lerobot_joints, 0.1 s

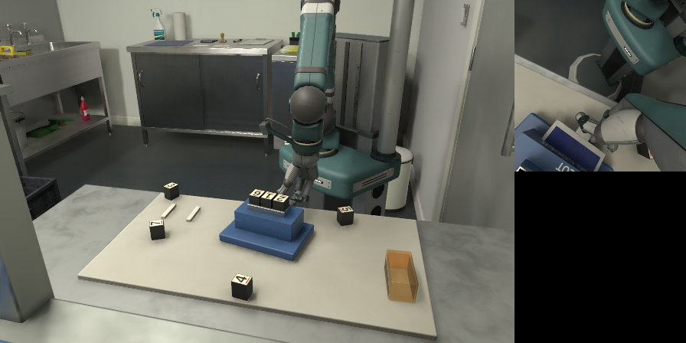R joints -42 10 117 58 -158, 381 252 868, 52 16 -84, -78 -31 -54, 0, tips 58 51 112, 21 43 118, 6 33 87. Torso joints 472. Base. Camera 915 849 1321, -54 -73 -41, -80 60 -2
{"j1.pos": -41.9, "j2.pos": 9.5, "j3.pos": 116.9, "j4.pos": 58.1, "j5.pos": -158.4, "grip.pos": 0, "thumb_x.pos": 57.8, "thumb_y.pos": 51.4, "thumb_z.pos": 112.0, "index_x.pos": 20.6, "index_y.pos": 43.3, "index_z.pos": 118.5, "middle_x.pos": 5.6, "middle_y.pos": 33.1, "middle_z.pos": 86.9, "t1.pos": 472.5, "forward.pos": 0.0, "left.pos": 0.0, "turn_left.pos": 0.0}

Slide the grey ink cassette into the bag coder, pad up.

{"j1.pos": -41.1, "j2.pos": 12.4, "j3.pos": 113.4, "j4.pos": 58.7, "j5.pos": -159.4, "grip.pos": 0, "thumb_x.pos": 48.2, "thumb_y.pos": 57.3, "thumb_z.pos": 112.8, "index_x.pos": 20.4, "index_y.pos": 41.5, "index_z.pos": 118.0, "middle_x.pos": 5.6, "middle_y.pos": 33.2, "middle_z.pos": 87.0, "t1.pos": 472.4, "forward.pos": 0.3, "left.pos": 0.0, "turn_left.pos": 0.0}
